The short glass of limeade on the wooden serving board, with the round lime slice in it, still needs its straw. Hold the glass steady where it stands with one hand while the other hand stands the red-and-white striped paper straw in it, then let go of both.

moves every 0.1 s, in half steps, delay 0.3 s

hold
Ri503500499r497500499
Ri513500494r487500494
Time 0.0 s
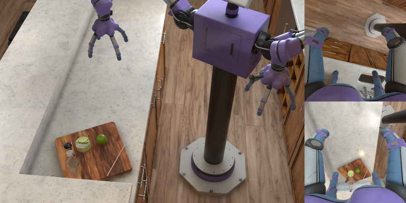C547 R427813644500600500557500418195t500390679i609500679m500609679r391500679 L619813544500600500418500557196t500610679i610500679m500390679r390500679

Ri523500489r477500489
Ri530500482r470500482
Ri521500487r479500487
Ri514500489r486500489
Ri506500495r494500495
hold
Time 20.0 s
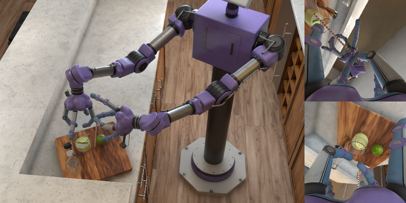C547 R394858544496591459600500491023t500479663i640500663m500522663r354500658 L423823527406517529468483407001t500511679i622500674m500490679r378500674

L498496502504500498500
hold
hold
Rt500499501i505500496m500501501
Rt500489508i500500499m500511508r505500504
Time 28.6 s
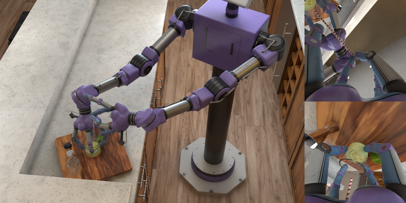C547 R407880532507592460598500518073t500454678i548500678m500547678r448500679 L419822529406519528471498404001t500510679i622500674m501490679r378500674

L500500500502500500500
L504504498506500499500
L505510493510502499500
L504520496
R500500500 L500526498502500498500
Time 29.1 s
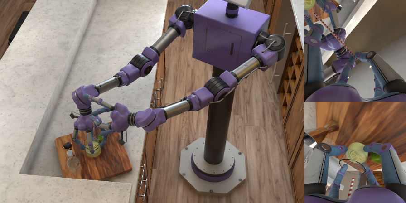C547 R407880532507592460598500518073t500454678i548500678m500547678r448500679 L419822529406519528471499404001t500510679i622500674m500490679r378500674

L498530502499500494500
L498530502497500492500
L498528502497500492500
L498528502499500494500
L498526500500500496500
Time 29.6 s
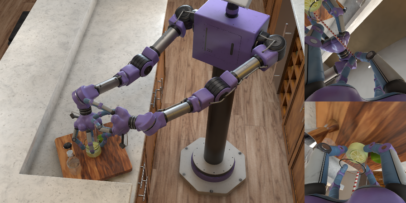C547 R407880532507592460598500518073t500454678i548500678m500547678r448500679 L419828529406520529471504404001t500510679i622500674m500489679r378500674

L498526500
L498524500
L500524500
L500524500
L500524500
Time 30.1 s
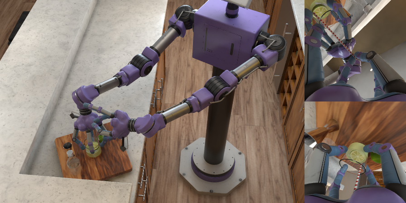C547 R407880532507591460598500518073t500454678i548500678m500547678r448500679 L419835529407524529471504404001t500510679i622500674m500489679r378500674

L500522498500500502500
L500520498
L504518498500500504500
L506510497501500506500
L508510497503500508500
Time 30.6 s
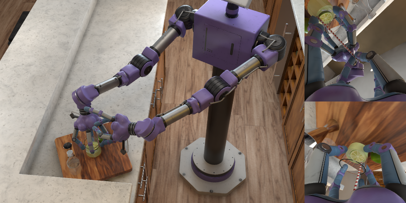C547 R407880532507592460598500518073t500454678i548500678m500547678r448500679 L419842529407524529471504404001t500510679i622500674m500489679r378500674

L506504497503500508500
L504504498
L502500500500500502500
Lm501508496
hold
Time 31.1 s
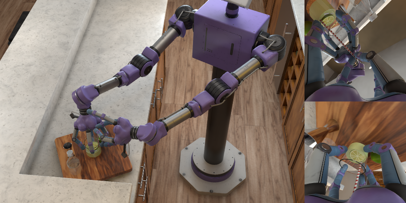C547 R407880532507592460598500518073t500454678i548500678m500547678r448500679 L420845528406518530470504405001t500510679i622500674m500490679r378500674

hold
Lt500496498m500506497
Lt500499499m500502499
Lt500501500m500499500
Lt500503500m500497500
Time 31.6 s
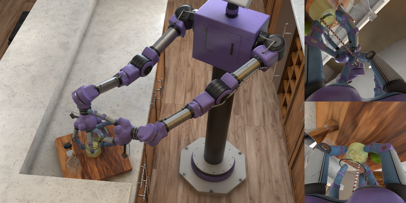C547 R407880532507592460598500518073t500454678i548500678m500547678r448500679 L420845528406517530470504405001t500510679i622500674m500489679r378500674

Lt500505500m500495500
Lt500514500i512500493m500486499r488500493
Lt500511500i516500490m500488499r484500490
Lt500507500i516500489m500492500r484500489
Li513500490r487500490
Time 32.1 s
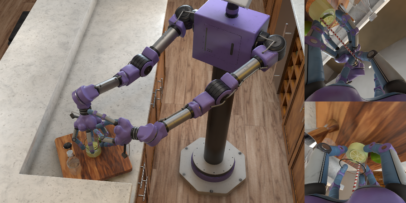C547 R407880532507592460598500518073t500454678i548500678m500547678r448500679 L420845528406517530470504405008t500513679i622500674m500486679r378500674

Li509500493r491500493
L502500500
L517496494i502500498r497500498
L535492490i501500499
L553482484
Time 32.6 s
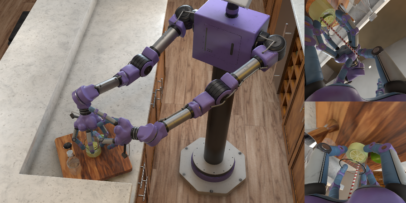C547 R407880532507592460598500518073t500454678i548500678m500547678r448500679 L420845528406517530470504405030t500525679i643500660m500475679r357500660

L560472483
L562464483r498500498
L558460483r498500498
L549460486
L537462490
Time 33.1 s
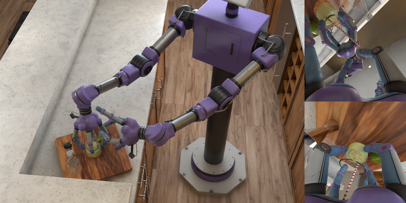C547 R407880532507591460598500518073t500454678i548500678m500547678r448500679 L431841525406518529471504404030t500525679i646500658m500475679r356500659

L527468491
L519476494r497500497
L510486497
hold
hold
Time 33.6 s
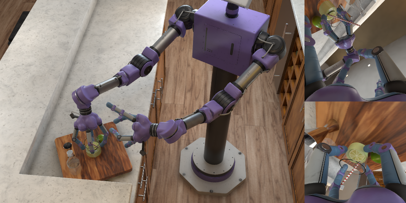C547 R407880532507591460598500518073t500454678i548500678m500547678r448500679 L443831521406518529471504404030t500525679i646500657m500475679r356500660

hold
R493500505
R485500510498502500500
R474500517498508500500
R466500520500516500500
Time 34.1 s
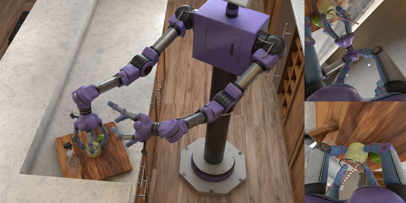C547 R407880532507592460598500518073t500454678i548500678m500547678r448500679 L444829521406517530471504405030t500525679i646500658m500475679r356500660

R464500522500524500500
R466500522500528500500
R470500522498524500500
R474500517498518500500
R479500512500510500500
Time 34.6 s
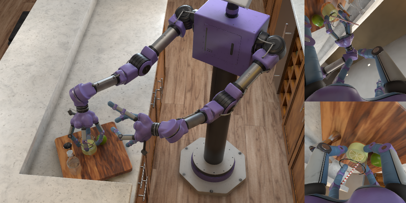C547 R400880536503591459600500506073t500454678i548500678m500547678r448500679 L444829521406517530471504405030t500525679i646500658m500475679r356500660

R485500510
hold
R496500502
hold
hold
